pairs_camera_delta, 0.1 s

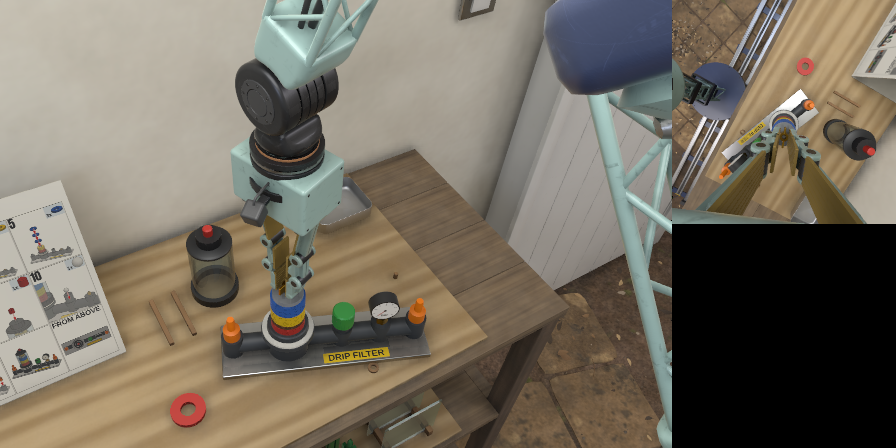R -71 79 967, -5 68 73, -79 -48 39, 16. Base. Camera 1805, 5 -68 -73

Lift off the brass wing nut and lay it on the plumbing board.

position x=+0 y=-1 z=-1 rotation rx=+1.0 ry=-13.5 rz=-14.7 grip=-16 | base forward=+0 left=+0 turn_left=+0.0
